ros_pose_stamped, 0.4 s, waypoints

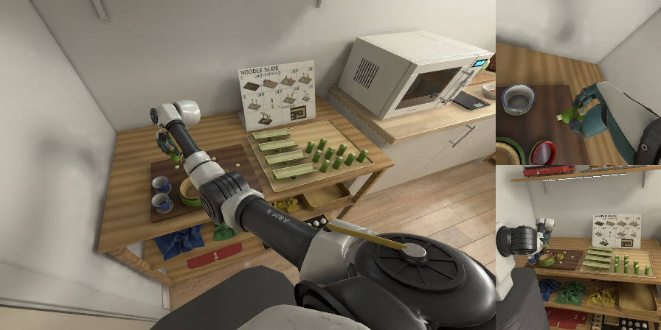R 685 -44 917, 0 1 -100, 78 63 0, 24, tips 15 26 124, 24 66 125, 6 65 125, -10 43 56, -22 42 51. Base. Head -29 47. Camera 79 -43 1450, 57 -32 -75, -48 -88 1
pose: {position: {x: 0.6848, y: -0.0438, z: 0.9170}, orientation: {x: -0.430, y: -0.903, z: -0.003, w: 0.001}}
gripper: {position: 0.0244}
thumb: {thumb_x: 0.0147, thumb_y: 0.0260, thumb_z: 0.1245}
index: {index_x: 0.0239, index_y: 0.0655, index_z: 0.1248}
middle: {middle_x: 0.0057, middle_y: 0.0653, middle_z: 0.1253}
ring: {ring_x: -0.0101, ring_y: 0.0425, ring_z: 0.0562}
little: {little_x: -0.0218, little_y: 0.0418, little_z: 0.0510}
base: {forward: 0.0000, left: 0.0000, turn_left: 0.000}
head: {pan: -0.500, tilt: 0.819}

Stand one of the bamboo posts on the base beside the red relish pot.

pose: {position: {x: 0.6845, y: -0.0416, z: 0.9174}, orientation: {x: -0.430, y: -0.903, z: -0.002, w: 0.001}}
gripper: {position: 0.0097}
thumb: {thumb_x: 0.0154, thumb_y: 0.0376, thumb_z: 0.1219}
index: {index_x: 0.0231, index_y: 0.0600, index_z: 0.1232}
middle: {middle_x: 0.0063, middle_y: 0.0594, middle_z: 0.1236}
ring: {ring_x: -0.0106, ring_y: 0.0421, ring_z: 0.0567}
little: {little_x: -0.0212, little_y: 0.0411, little_z: 0.0513}
base: {forward: -0.0001, left: 0.0006, turn_left: 0.000}
